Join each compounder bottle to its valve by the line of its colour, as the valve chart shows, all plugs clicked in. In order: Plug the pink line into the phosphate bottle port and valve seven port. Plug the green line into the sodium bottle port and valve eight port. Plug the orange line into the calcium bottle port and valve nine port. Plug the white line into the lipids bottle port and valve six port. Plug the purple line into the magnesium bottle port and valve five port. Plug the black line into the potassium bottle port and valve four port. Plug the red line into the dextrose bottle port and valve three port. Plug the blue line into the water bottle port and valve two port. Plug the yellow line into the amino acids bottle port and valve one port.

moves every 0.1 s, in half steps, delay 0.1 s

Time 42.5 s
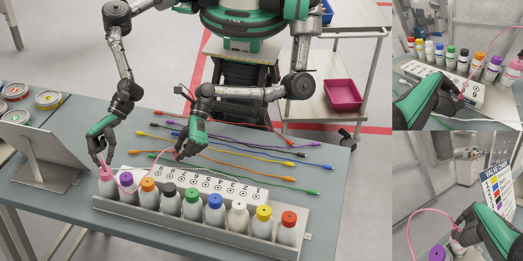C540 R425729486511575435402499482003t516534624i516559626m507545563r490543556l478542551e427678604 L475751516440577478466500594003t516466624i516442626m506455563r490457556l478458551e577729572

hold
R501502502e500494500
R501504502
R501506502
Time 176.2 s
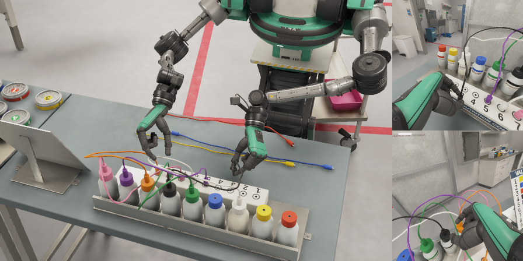C540 R467720491529569434409498458015t515526624i515567625m506543574r490540566l478539560e467711616 L517749496444577469451499587003t515465624i516440625m507456564r490458557l478458552e614693532

R535556613487510494500 L467488497500480500500e441508520
R539576605487508492500 L466496493502480499500
R540582596487508492500e506512608 L468498486500478500500
R537594587487510494500e520520595 L474506481499478498500e441514531
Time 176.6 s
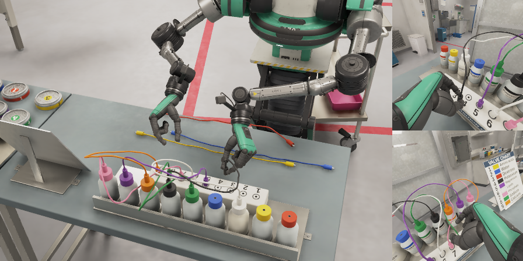C540 R473731510527562426407498464015t515526624i515568625m506543574r490540566l478539560e466714640 L511747495449577463440499580003t515465624i516440625m507456564r490458557l478458552e601695537

R533596577487510494500e535530581 L479508478499480498500e447520535
R529590558487510494500e546538565 L484508478500480500500t502492498
R521582537488508496500 L490510482500480500500t502491498i501508498
R512566515490508497500 L493508486500484500500t501489497i501509497r500499499
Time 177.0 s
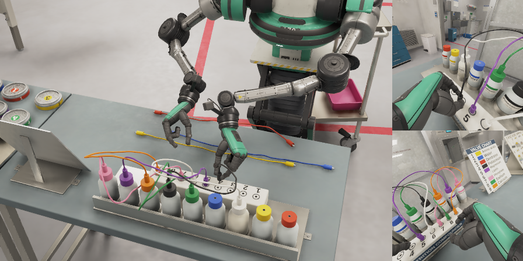C540 R479751525523553418404498471015t515526624i515568625m506543574r490540566l478539560e474721654 L506749490456578455428500569002t516465624i516440625m507456564r490458557l478458552e591697544

R503550503492506496500 L496504489500490500500t500494498i500506498
R499528496 L497502492500494500500
R499514496
Lr500501501
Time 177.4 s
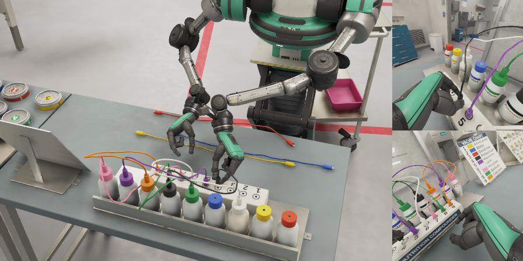C540 R479758525522550416403499474015t515526624i515568625m506543574r490540566l478539560e480726655 L506750488459578453424499565002t516465624i516440625m507456564r490457557l478458552e587697547

hold
hold
L500502500
L500504500
L500506500
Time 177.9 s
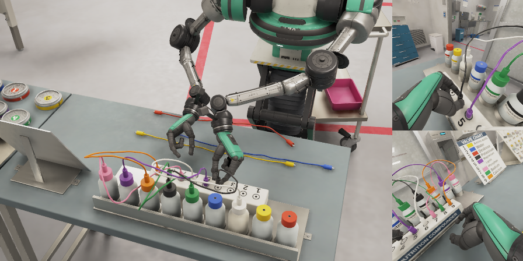C540 R479758525522550416403499474015t515526624i515568625m506543574r490540566l478539560e480726655 L506750488459578453424500565002t516465624i516440625m507456564r490458558l478458552e587697547

L500506500
L501506502
L501506502
L500506500
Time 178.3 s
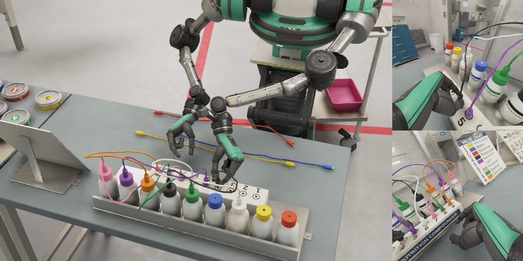C540 R479758525522550416403499474015t515526624i515568625m506543574r490540566l478539560e480726655 L506751488459578453424499565002t516465624i516440625m507456564r490458558l478458552e586698548

L500506500
hold
Lt499493498i501508498
Lt499491497i502510497r500499499
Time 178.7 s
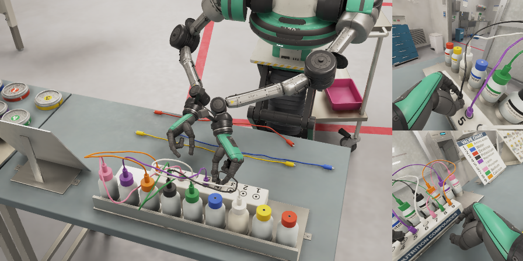C540 R479758525522550416403499474015t515526624i515568625m506543574r490540566l478539560e480726655 L506752488459578452424500565002t516465624i516440625m507456564r490458558l478458552e586698548

Lt499490497i502511497m500499499
Lt499486496i502515495
L500506500t501477491i504523490
L501510502t501473488i505527487
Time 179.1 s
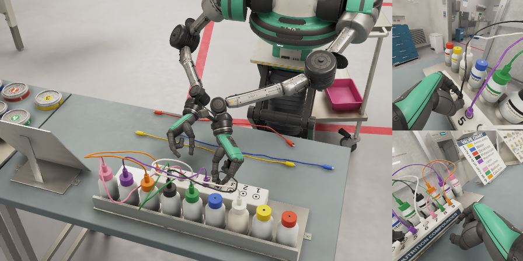C540 R479758525522550416403499474015t515526624i515568625m506543574r490540566l478539560e480726655 L506752488459578452424500565002t516464624i516440625m507455563r490457557l478458552e586698548

L501516502t501473488i505528487
R499500498 L501520502l500500499
L498524501r499500499
L498522501
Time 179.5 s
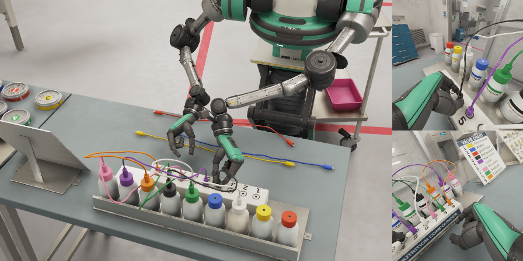C540 R479758525522550416403499474015t515526624i515568625m506543574r490540566l478539560e480726655 L506753488459577452424500565001t517463624i517440625m507455563r490457557l478458551e586699549

L498522501
hold
L500510500
L500504500
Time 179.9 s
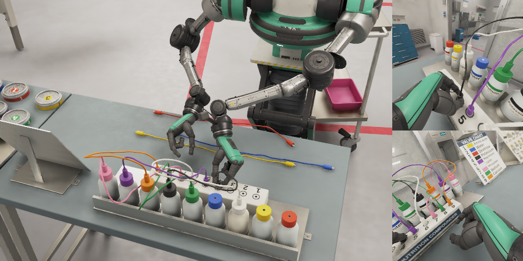C540 R479758525522550416403499474015t515526624i515568625m506543574r490540566l478539560e480726655 L506754488459577452424500565001t517463624i518440625m507455563r489457556l478458551e585699549

L500498500
L500494500
L500494500
Lt501477490i503525488
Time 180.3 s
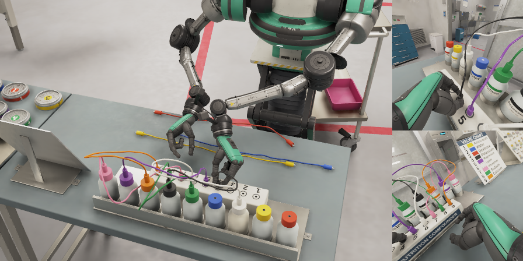C540 R479758525522550416403499474015t515526624i515568625m506543574r490540566l478539560e480726655 L506754488459578453424499565001t515463624i517441625m507455563r489457556l478458551e586699549

Lt501485494i501517493m499500499r500499499
Lt502483494i502519492
R501498502 Lt502486495i502515494
R503496508506498504500 Lt501495499i502505499m501500500r500501500
R503494516512496511500 L501498502t501500500i501499500m501500501
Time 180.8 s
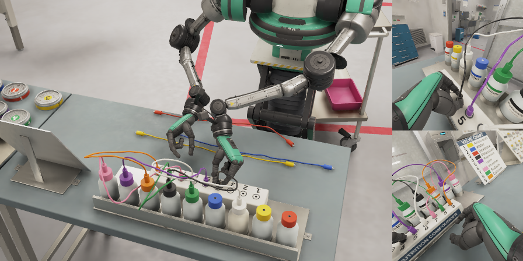C540 R479758525522551417404498474015t515526624i515568625m506543574r490540566l478539560e479726655 L506754488459578453424499565002t514465624i516440625m506455562r490457556l478458551e586699549

R500492530519492519500 L501498504t501501500i501499500
R495490542526488525500e450444513 L504496505t500501500i500498500
R492488549528486526500e444430515 L511492513t500502500i500498500
R486490551529488528500e450428513 L518486521499500498500t500506500i500495500m500501502r500500502l500501501
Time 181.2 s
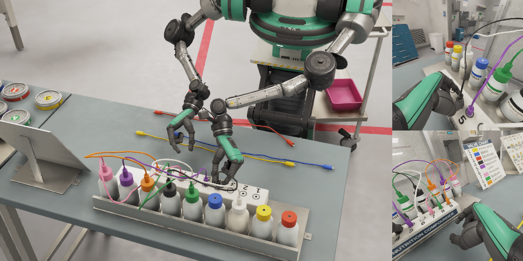C540 R479757532519565426406489467015t515526624i515568625m506543574r490540566l478539560e470716657 L506753489459578453424500565005t515466624i517437626m507455563r490457556l478458551e588699547

R481490549529488528500 L519488523499506492500t500508500i499495500m499501505r500501504l500501503
R481492549531488527500 L517492526500514481500m499502507e525508487
R480492547530486526500 L525494536498526469500m499501507r500502506l501501506
R478494548528486526500 L537494546497534461500i499500500m500500505r500500504l501500504
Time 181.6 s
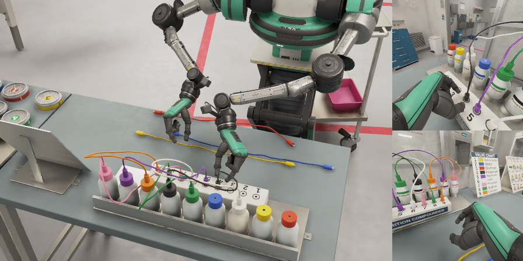C540 R475756543510582443413480456015t515526624i515568625m506543574r490540566l478539560e462700659 L510751494463581455429506570014t515473624i516432626m506457569r490459560l478460554e594700543

R478494546529488528500 L549494551498536456500m500500502r500500503
R478494546529488528500 L555496555497536455500m500500502r500500502l500500502
R478494546530488526500 L558500556497538455500m500500502r500500502
R478496548530488526500 L559502554497538455500e543476472
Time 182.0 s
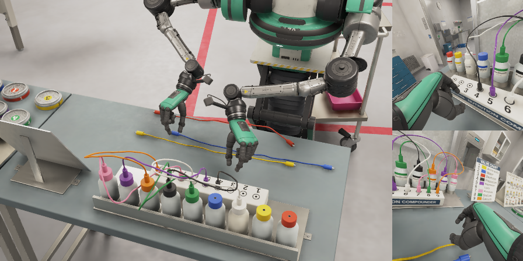C540 R470755553497592461422474443015t515526624i515568625m506543574r490540566l478539560e456683657 L521750505478589460455527585015t515474624i515432626m506457573r490459564l478460558e605698537

R478498548529486528500 L560504551496536453500r500500501e538470476
R478500548529486528500 L560504551496536453500r500501501l501501501e533470480
R478500548531488527500 L559504554499538454500e530472483
R478500548530488526500 L559508554499538454500e526472484
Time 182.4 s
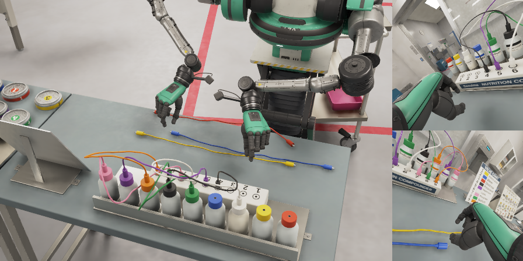C540 R465755563481596480433473431015t515526624i515568625m506543574r490540566l478539560e454668653 L534751516497592461490539592015t515474624i515432626m506457574r490460566l479461559e612692533

R478502548528488526500 L559508554497536455500e521472486
R478502548529488528500 L558508552497536455500
R480504547531488527500 L559510554497536455500
R483506548530488526500 L559512554497536455500
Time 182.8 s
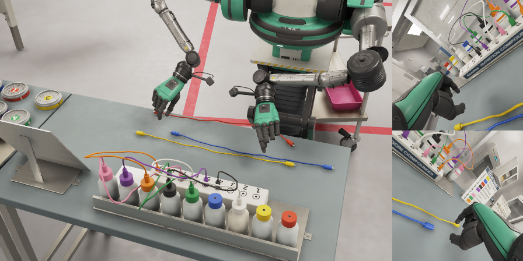C540 R459755575462592499446477419015t515526624i515568625m506543574r490540566l478539560e454660649 L549753528518588456531538587015t515474624i515432626m506457574r490460566l479461560e616687530

R484510550528488526500 L558516556497536455500e499476496
R485510550529486528500 L556518557497536455500e489476498
R488512551529486528500 L554520557497536455500
R492516549528488526500 L549522557497536455500e488504502
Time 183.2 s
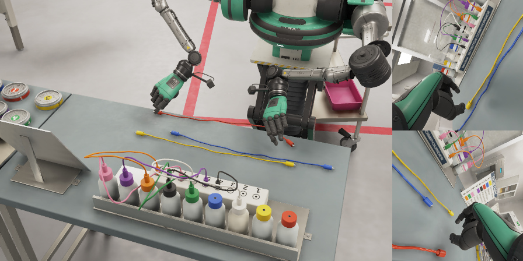C540 R456757584446583512456484411015t515526624i515568625m506543574r490540566l478539560e454658646 L560756538530580448560527576015t515474624i515432626m506457574r490460566l479461560e615683530

R497518541528488526500 L542522553498536456500e498522505
R501518534528488524500 L534522548498532458500e505538507
R505516526522490520500 L523520534499526466500e506536506
R504512518513494514500 L515516524498518477500e506532506
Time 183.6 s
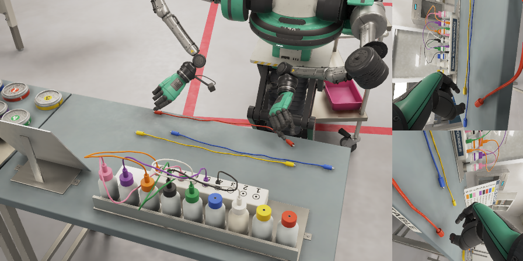C540 R455760594430568522466496406015t515526624i515568625m506543574r490540566l478539560e453667649 L569760548539567437583505556015t515474624i515432626m506457574r490460566l479461560e615689531

R503506509509496507500 L507510514499512485500e508524506
R501502504506498504500 L503504508499506492500e508518504
L501502502
hold
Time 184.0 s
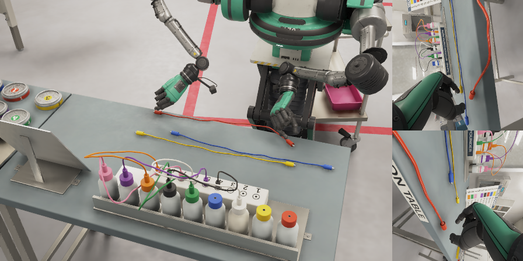C540 R455761595427564524468499405015t515526624i515568625m506543574r490540566l478539560e454672652 L570761550540564434586499551015t515474624i515432626m506457574r490460566l479461560e616693532

hold
R501500502
hold
hold
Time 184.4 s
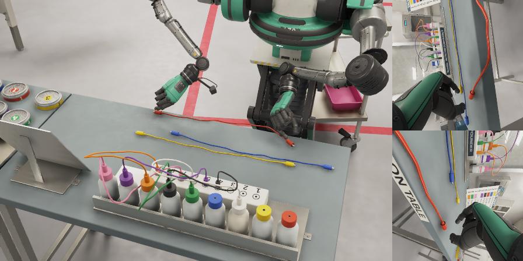C540 R455761595427564524468499405015t515526624i515568625m506543574r490540566l478539560e454671652 L570761550540564434586499551015t515474624i515432626m506457574r490460566l479461560e616693532

R499514498 L500516500e510520505
R499530498500498500500 L500532500500498500500e516536509
R498538501 L502540499e512536511
R498536501498498501500 L501536502501498502500
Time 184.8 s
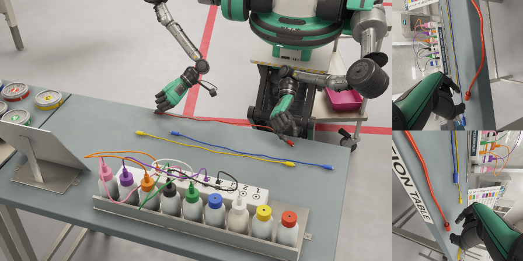C540 R455767595427564524469499405015t515526624i515568625m506543574r490540566l478539560e456680659 L570768550541564435585499552015t515474624i515432626m506457574r490460566l479461560e618698533

R500526500 L500526500
R502514499 L500514500
R502504499500498500500
hold
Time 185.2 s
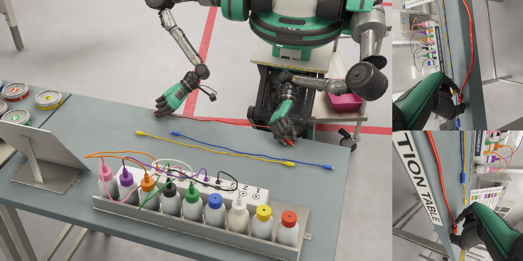C540 R455770595426563523469499405015t515526624i515568625m506543574r490540566l478539560e459686664 L570770550540564435585500553015t515474624i515432626m506457574r490460566l479461560e618700534

hold
R502500499t500503500i499498500 L499500498t500498501i500504500
R502500499500498500500t500505500i500496500 L499500496t500496501i500506500
Rt500505500 Lt500495500i500507500
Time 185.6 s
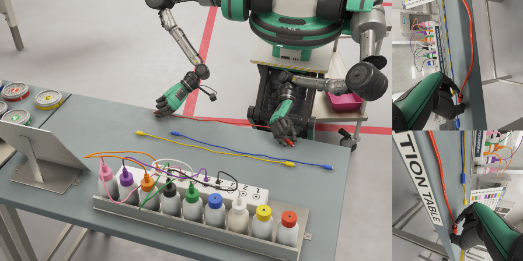C540 R455770595426564522470499405012t515528624i515566625m506543574r490540566l478539560e459686663 L570770550540565435585500553012t514473625i515435626m506457574r490460566l479461560e618700534

Rt500505500i500496500 Lt501494500i501507500
Rt500505500i500496500 L500500500t501494500i501507500
Rt500505500i500496500 Lt500495500i501508500
Rt501505500i501495500 Li501508499
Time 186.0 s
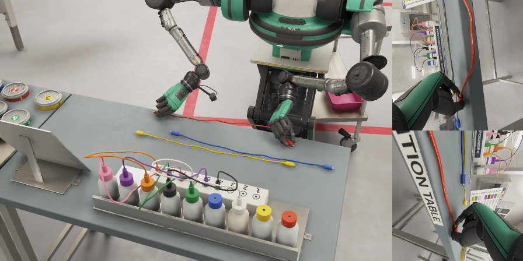C540 R455770595426564522470499404004t514534625i515562626m506543574r490540566l478539560e459686663 L570770550540564435585500553004t515467625i515441627m506457574r490460566l479461560e618700534

Rt500501500i500499500 Lt501494498i502508497
Rt501505498i501495498m500500499r500500499l501500499 Lt502488496i503513495m500500497r500500497l500500498
Rt501510496i501490496m500500497r500500497l501500497 L500500500t502482494i503517493l501500497
R502492499t501511496i501489496 L499494503t502484494m500500497r500500497
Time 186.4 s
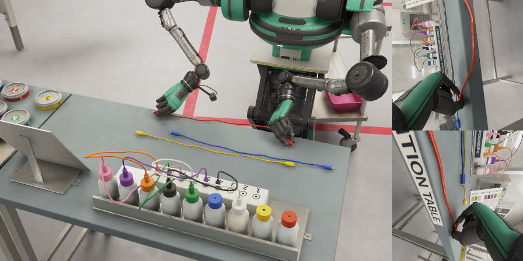C540 R455770595426564522470499405002t515535624i516560625m506544572r490540564l479539558e459686663 L570770550540564435585500553002t515466625i516442626m506457572r490460563l479461557e618700534

R504482499t501506498i501495499m500500497r500500497l501500497 L499484503t502484494i503518493m500500497r500500497l501499497
R505468496m500500497r500500497l500500498 L494468502t501488497i502513496m500500497r500500497
R508458497m500500497r500500497l500500498 L492458503t501492498i501509497m500500497r500500497l500500498
R508454497i501494498m500500497r500500497l500500498 L492454503m500500497r500499497l500500498
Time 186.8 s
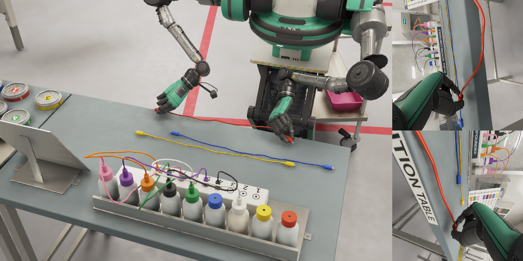C540 R456764595426564522471499404002t515535624i516561625m506544569r490540561l479539555e455678657 L569765551540565435585500552002t515466625i516442626m506456568r490460560l479460555e618698533

R508460497i501493498m500500497l500501498 L492458501m500500497
R504474499t501508498i501492498m500500497r500501498l500501498 L494474502l500499499
Rt500506498i500494498m500500497 L498490501e495490498
Rm500501498l500501499e499496496 Lm500499499r500499499l500499499
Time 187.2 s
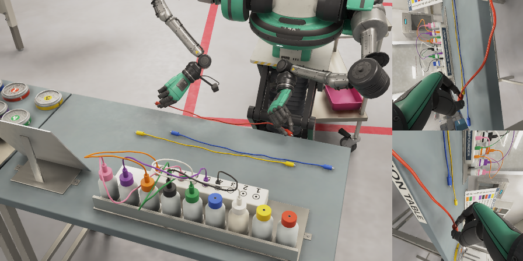C540 R457758594426564522471499404002t515535624i516560625m506544566r490540559l478540553e453669649 L568759551540565435585500552003t515467625i516442626m506456566r490459558l479460553e618696532

Rr499501499
hold
hold
hold
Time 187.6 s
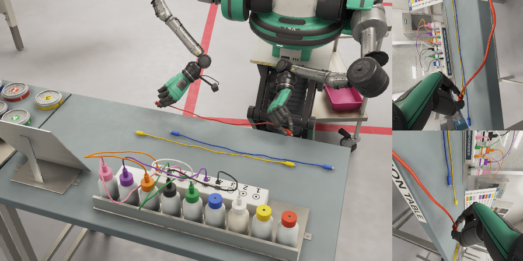C540 R457759594426564522471499404003t515535624i516560625m506545565r490541558l478541553e453669649 L568759551540564435585500553003t515467625i516442626m506455565r490458558l478459552e618695532

Re500514519
hold
Re503514522
hold
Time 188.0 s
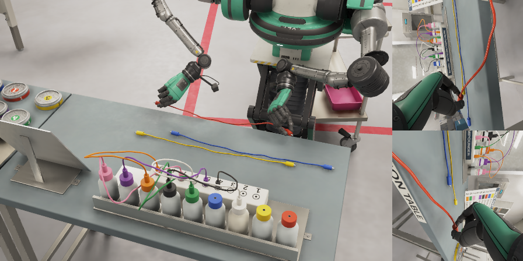C540 R457759594426564522470499404003t515535624i516560625m506545565r490541558l478541553e454671652 L568759551540564435585500553003t515467625i516442626m506455565r490458558l478459552e618695533

R500492489496502495500e501500510 L499492492500496506500e500500500
R500484475492506488500e499486498 L498484477501488515500e519500493
R502470444485510480500e499480492 L494464453499476528500e538492489
R506456420478512474500 L493446431499466540500e554480490
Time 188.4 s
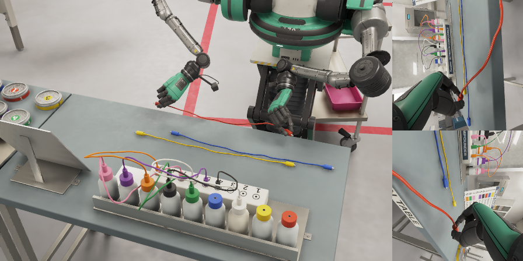C540 R457756589432570521467496406003t515535624i516560625m506545565r490541558l478541553e454669653 L567756546539568438580508560003t515467625i516442626m506455565r490458558l478459552e621694531

R516454399474514469500r500501499 L491438414499462547500e562476489
R524454392474514469500t501506499 L491436408499462547500e561478492
R533460393474514469500t501507498r500501500e529670522 L490438404499460547500t501490497e556482495
R541466393474514469500t501509498i501493498r500501500e542678486 L491440401497460547500m500500499r500499499e549486500
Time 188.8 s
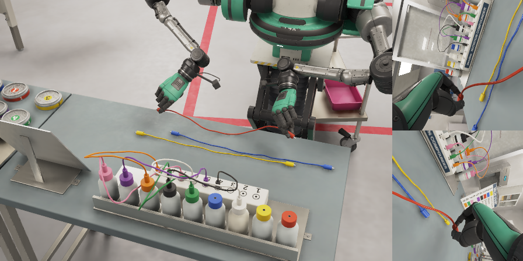C540 R462747568451586513455488411003t515535624i516560625m506545565r490542557l478541552e457688657 L564744528530580449554530579003t515467625i516442626m506455565r490458558l478459552e634690529

R554474394474514469500t501510497i501491497m500500499r500501499l500500499 L492446399497462547500t501491497e541490503
R563478395472514469500t502511497i502490497 L494450396497462547500e530492502
R570484402472514469500t502512496i502488496 L493456394499460547500t501490497e520498502
R573490407472514469500t502514495i502487495m500500499r500500499 L493458394499460547500i501510497e511502502
